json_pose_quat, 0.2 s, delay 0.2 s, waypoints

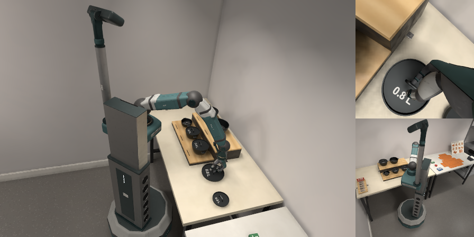R 182 -495 32, -34 46 -82, 47 -67 -58, 8, tips 15 30 125, 16 63 125, 6 43 74. Base. Camera -859 -730 1151, 73 38 -57, 50 -86 7
{"arm": {"position": [0.182, -0.495, 0.032], "rotation": [0.286, -0.909, -0.288, 0.098], "gripper": 0.008, "thumb": [0.015, 0.030, 0.125], "index": [0.016, 0.063, 0.125], "middle": [0.006, 0.043, 0.074]}, "base": [0.000, 0.000, 0.000]}

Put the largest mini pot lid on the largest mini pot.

{"arm": {"position": [0.182, -0.495, 0.031], "gripper": 0.000, "thumb": [0.015, 0.036, 0.125], "index": [0.016, 0.060, 0.126]}, "base": [0.000, 0.000, 0.001]}
